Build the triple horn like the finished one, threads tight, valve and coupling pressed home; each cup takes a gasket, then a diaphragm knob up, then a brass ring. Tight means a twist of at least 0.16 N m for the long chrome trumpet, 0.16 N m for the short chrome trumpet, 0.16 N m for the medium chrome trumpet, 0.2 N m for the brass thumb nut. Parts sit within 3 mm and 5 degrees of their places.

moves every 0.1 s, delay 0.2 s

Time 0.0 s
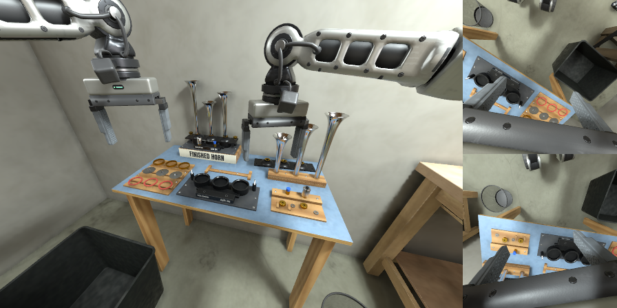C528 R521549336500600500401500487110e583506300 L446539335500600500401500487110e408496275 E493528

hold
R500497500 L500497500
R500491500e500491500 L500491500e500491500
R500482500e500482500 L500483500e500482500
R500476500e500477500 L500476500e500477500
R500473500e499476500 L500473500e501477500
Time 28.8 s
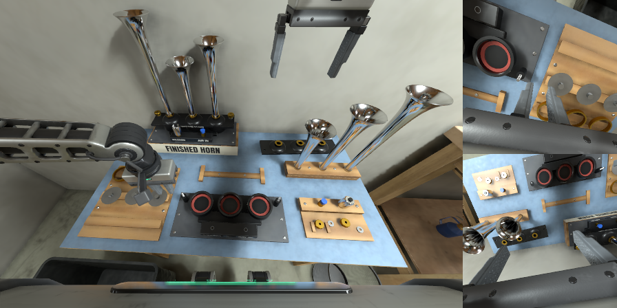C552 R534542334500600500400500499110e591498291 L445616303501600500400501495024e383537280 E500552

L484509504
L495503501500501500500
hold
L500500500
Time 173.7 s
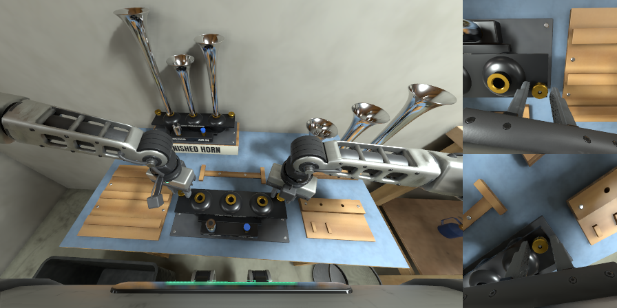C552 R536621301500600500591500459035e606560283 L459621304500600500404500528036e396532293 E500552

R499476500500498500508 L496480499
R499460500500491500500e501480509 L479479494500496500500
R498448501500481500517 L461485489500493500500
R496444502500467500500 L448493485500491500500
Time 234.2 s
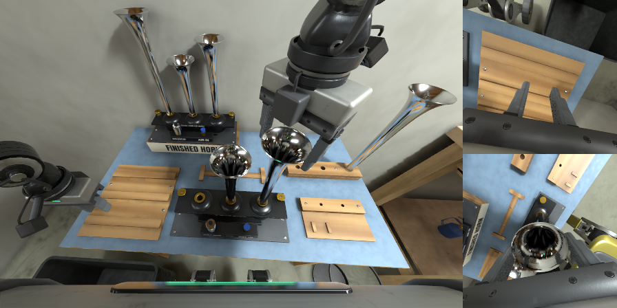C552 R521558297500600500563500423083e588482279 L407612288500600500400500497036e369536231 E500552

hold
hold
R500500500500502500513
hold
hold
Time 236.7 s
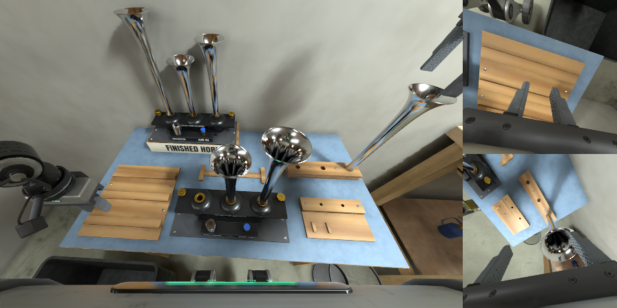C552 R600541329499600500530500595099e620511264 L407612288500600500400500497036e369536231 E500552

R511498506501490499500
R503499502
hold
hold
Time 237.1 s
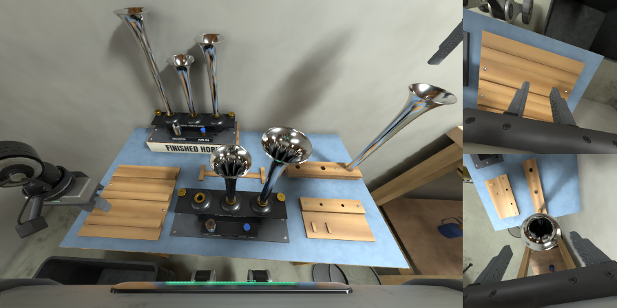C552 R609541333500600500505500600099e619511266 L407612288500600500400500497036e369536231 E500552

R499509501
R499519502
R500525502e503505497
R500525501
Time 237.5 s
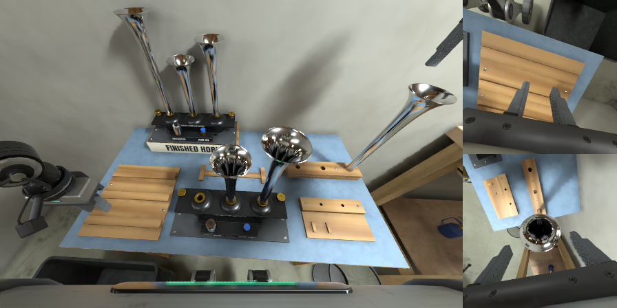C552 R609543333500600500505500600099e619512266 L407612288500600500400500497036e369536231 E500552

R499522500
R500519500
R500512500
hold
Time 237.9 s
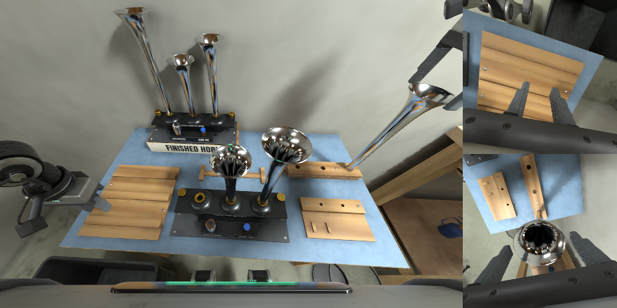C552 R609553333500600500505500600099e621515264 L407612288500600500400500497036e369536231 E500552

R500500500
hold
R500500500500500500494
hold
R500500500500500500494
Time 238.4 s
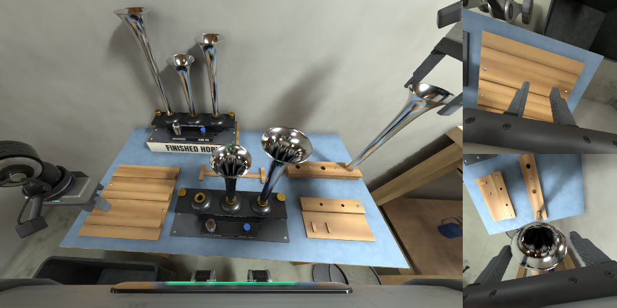C552 R609555333500600500505500600099e621516264 L407612288500600500400500497036e369536231 E500552

hold
R500500500500500500494
hold
R500500500500500500494
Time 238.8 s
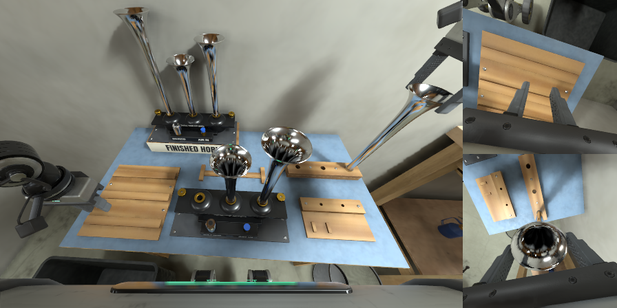C552 R609555333500600500505500600081e621516264 L407612288500600500400500497036e369536231 E500552

hold
R500498500
R500487500
R497475501500498500494
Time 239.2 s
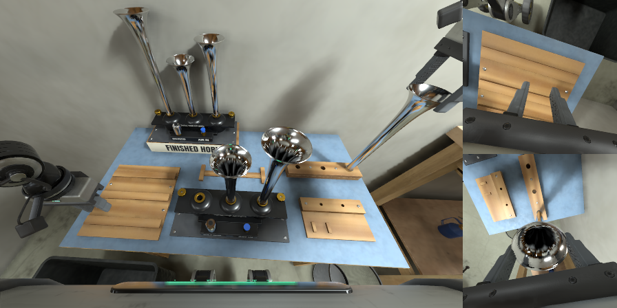C552 R609555333500600500505500600079e621516264 L407612288500600500400500497036e369536231 E500552

R480473503500490500500
R462478505500481500500
R449486506500474500500
R444492506500471500500e486486517
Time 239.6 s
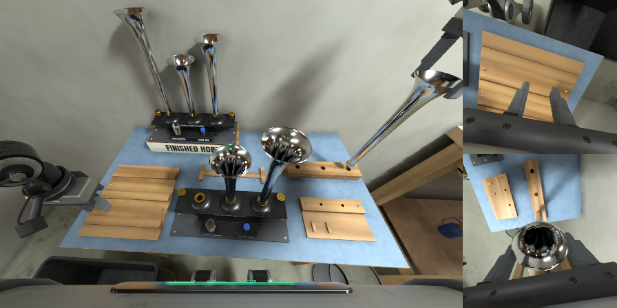C552 R604546334500600500495500600079e619513266 L407612288500600500400500497036e369536231 E500552

R443496507500469500500
R442496507500469500500
R442497507500470500500
R442496507500470500500
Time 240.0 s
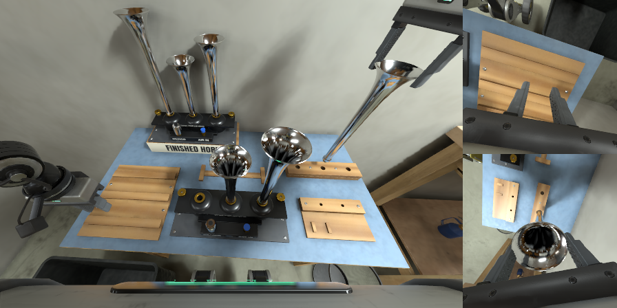C552 R580543337500600500454500589079e613507274 L407612288500600500400500497036e369536231 E500552

R442496507500469500500e471488525
R442496506500469500500e468488524
R442496504500469500500e467492524
R442496501500468500500e465494523
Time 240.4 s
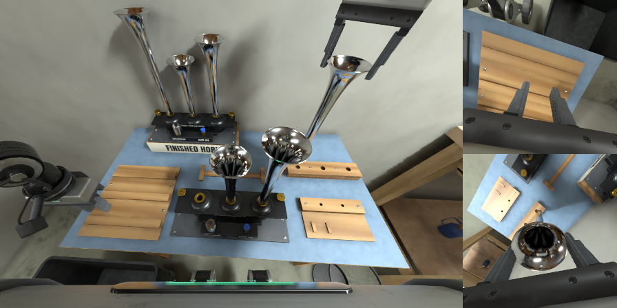C552 R556542339501600500420501559079e603503284 L407612288500600500400500497036e369536231 E500552

R442495499500468500500e464494520
R442495495500467501500e463494518
R442495491500466501500
R444495487500466500500
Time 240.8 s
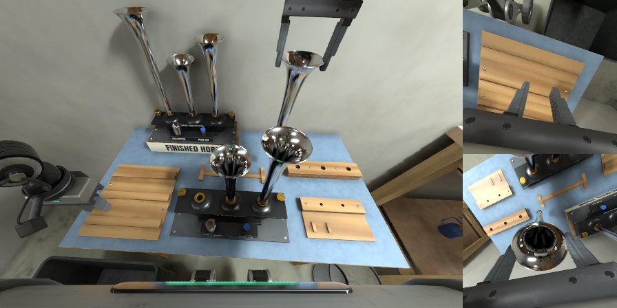C552 R531540340501600500401501516079e588500294 L407612288500600500400500497036e369536231 E500552

R446495482500466500500
R448495476500466500500
R452494469500466500500
R455494464500467500500e471493501
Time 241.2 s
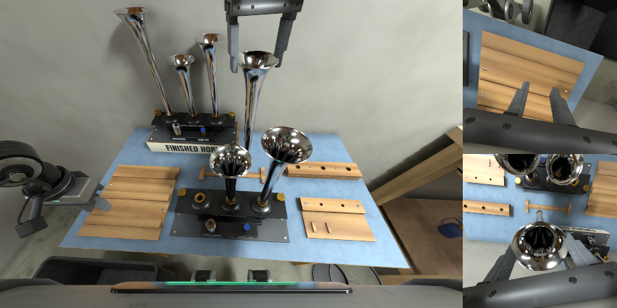C552 R507538333500600500406500466079e572498300 L407612288500600500400500497036e369536231 E500552

R458494459500468500500e472492499
R460494457500468500500e472494498
R462495457500468500500e471496498
R464496458500470500500e470496497
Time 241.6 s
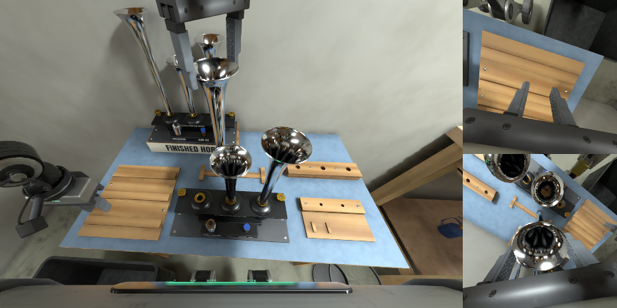C552 R488536317501600500433501426079e558496301 L407612288500600500400500497036e369536231 E500552

R472501467500477500500e476499498
R482506479499485500500e484502499
R491506491499493500500
hold
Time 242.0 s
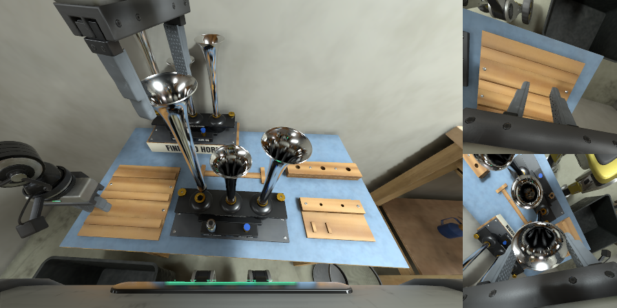C551 R475536301501600501466501406079e546495300 L407613289500600500400500497036e369536231 E500552

hold
hold
R500504498
R499509497
R500510497
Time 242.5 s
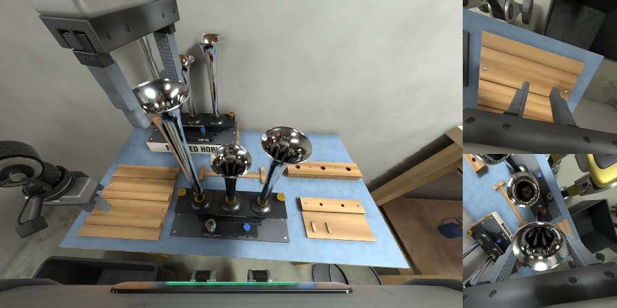C552 R473537300500600500470500405079e544495300 L407612288500600500400500497036e369536231 E500552

R500508499
R501507500
R501507500
R501504500
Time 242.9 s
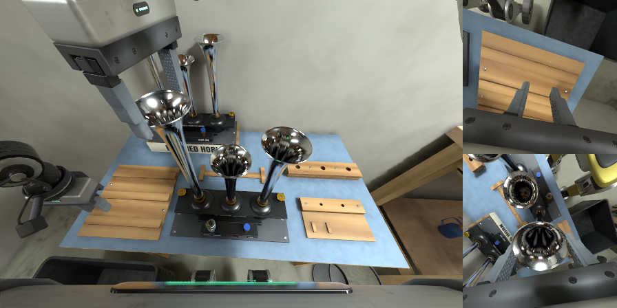C552 R473541299500600500470500405079e544497301 L407612288500600500400500497036e369536231 E500552

hold
hold
R500500500500524501506
R500500500501548501500
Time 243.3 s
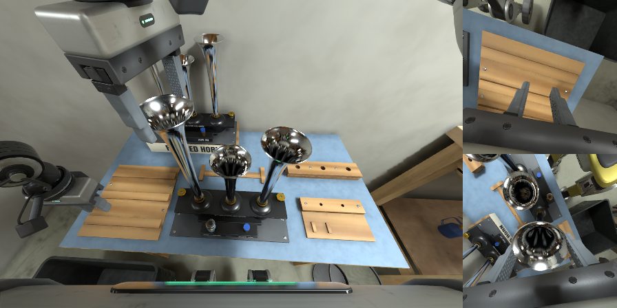C552 R474543299501600500469500405079e545498301 L407612288500600500400500497036e369536231 E500552

R500500500501558500500e503483490
R500500500500559500500
R500500499500560500500
R500500499501559500500e500482487
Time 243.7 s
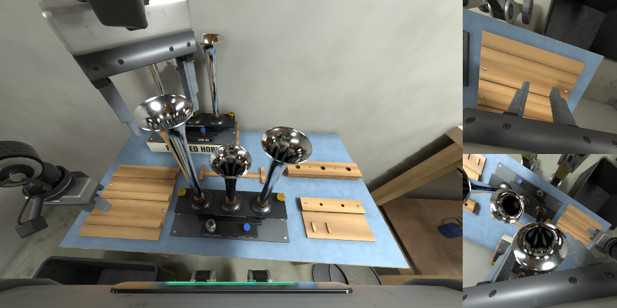C552 R474543299500600500418500443079e546494299 L407612288500600500400500497036e369536231 E500552

R500500500501559500500
R500500500500559500500e499482485
R500500500500559500500
R500500499500559500500
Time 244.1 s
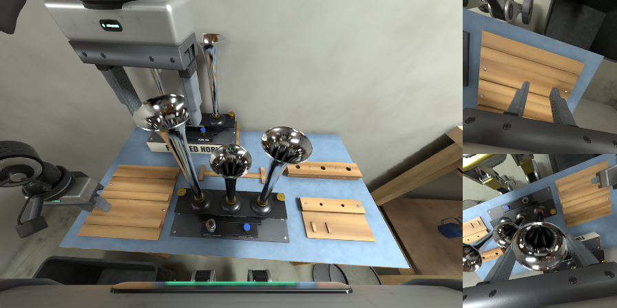C552 R474543299500600500403500526079e546487294 L407612288500600500400500497036e369536231 E500552

R500500499500560500500e495482482
R500500500500560499500e495486485
R500500500501559499500e497494493
R500500500500559499500e499499499
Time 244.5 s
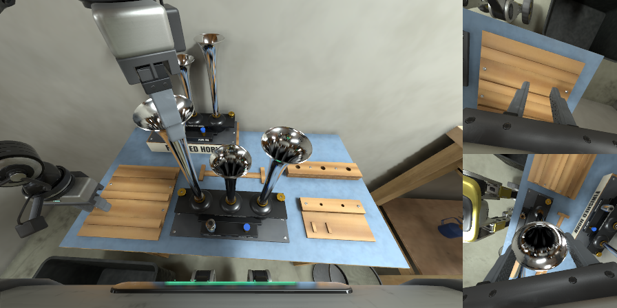C552 R474543299499600500458500591079e545480288 L407612288500600500400500497036e369536231 E500552

R500500500500559500500e500499499
R500500500500559500500e500499499
R500500500500559500500e500501501
R500500500500560500500e500502502
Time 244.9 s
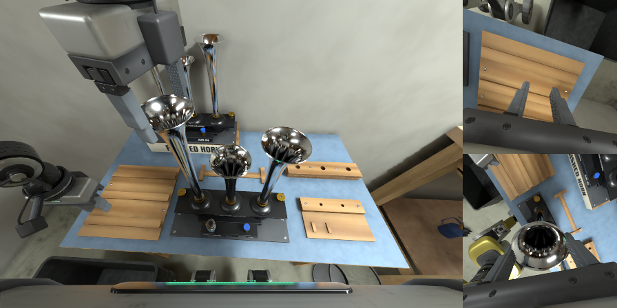C552 R474543299500600500541500591079e544478286 L407612288500600500400500497036e369536231 E500552

R500500500500560500500e499499499
R500500500500559500500e499498498
R500500500500559500500e499500500
R500500500500559500500e500502502
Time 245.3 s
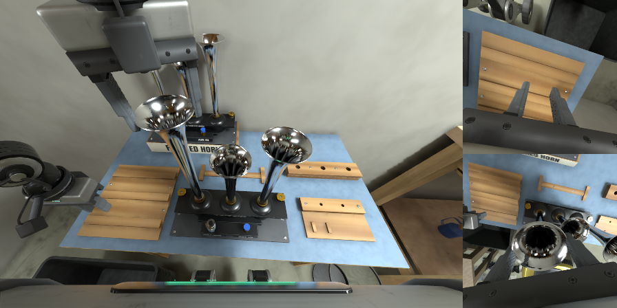C552 R474543299500600500596500528079e544478286 L407612288500600500400500497036e369536231 E500552

R500500500500560500500e500502502
R500500500500560500500e499499499
R500500500500559500500e499499498
R500500500500555500500e500500500
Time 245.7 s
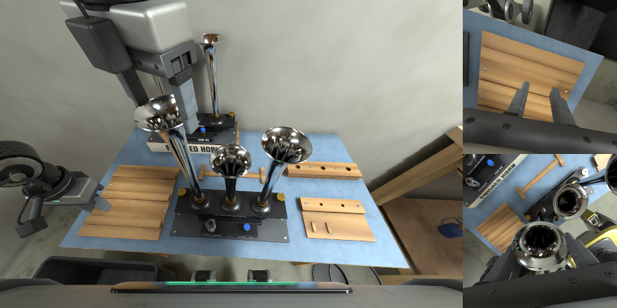C552 R474543299500600500583500445079e544478286 L407612288500600500400500497036e369536231 E500552

R500499500500536500500
hold
hold
hold
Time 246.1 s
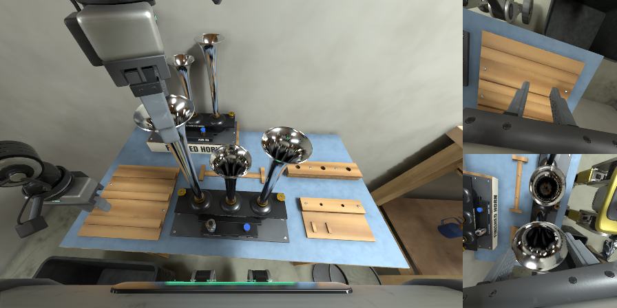C552 R474543299500600500534500406079e544478285 L407612288500600500400500497036e369536231 E500552

R501500500500500500513
hold
R500500500
hold
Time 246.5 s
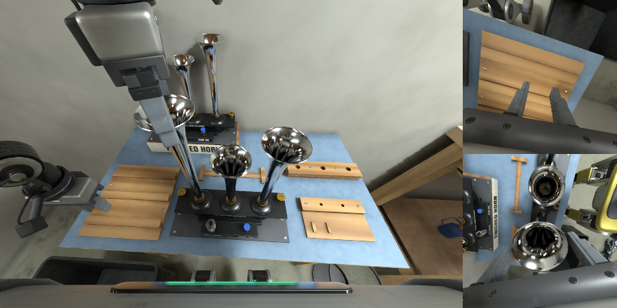C552 R474543299500600500534500406092e544478285 L407612288500600500400500497036e369536231 E500552

R500500500500487500500
R501500500500465500500
R501500500500449500500
R501500500500444500500
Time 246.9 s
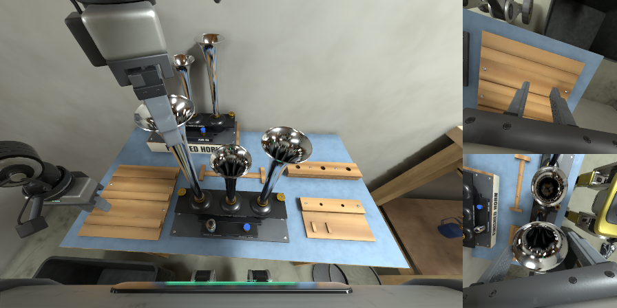C552 R474543299500600500546500411092e544478286 L407612289500600500400500497036e369536231 E500552

R501500500500443499500
R501500500500443499500
R500501500500443500500
R500501500500442500500
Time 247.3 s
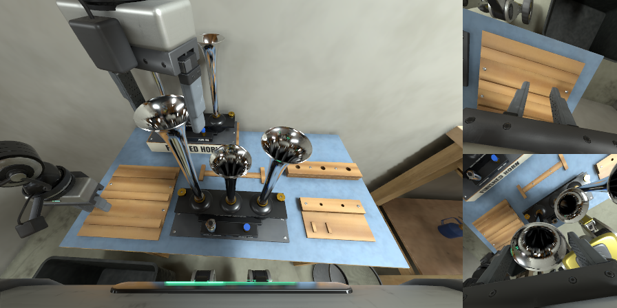C552 R475543299500600500596500473092e546485293 L407612288500600500400500497036e369536231 E500552

R500500500500442500500
R500500500500443500500
R500500500500443500500
R500500500500443500500
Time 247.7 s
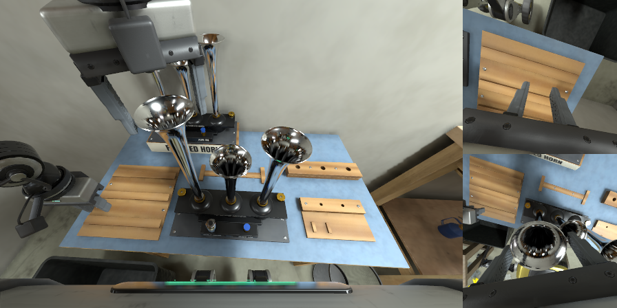C552 R474543299500600500584500554092e547492298 L407612288500600500400500497036e369536231 E500552

R500500500500443500500
R500500500500443499500
R500500500500442499500
R500500500500442500500e498511505
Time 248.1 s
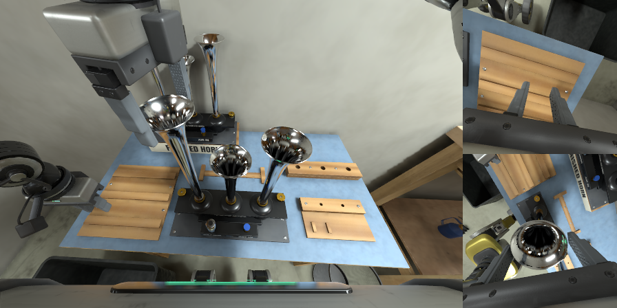C552 R475543299500600500517500599092e546499302 L407612288500600500400500497036e369536231 E500552

R500500500499443500500e500502501
R500500500500443500500
R500500500500443500500e500498499
R500501500500443500500e500500500
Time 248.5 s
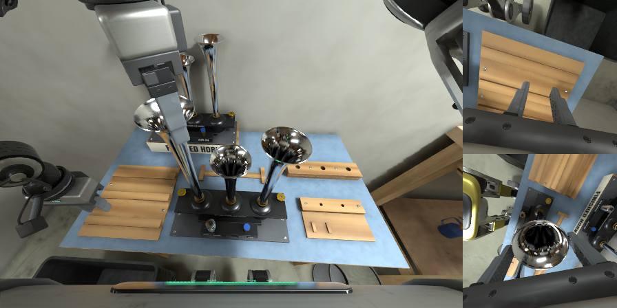C552 R475543299500600500438500578092e545503304 L407612288500600500400500497036e369536231 E500552

R500500500500443500500e501496498
R500500500500442500500e500499500
R500499500500442500500e500500500
R500500500500443500500e499500500
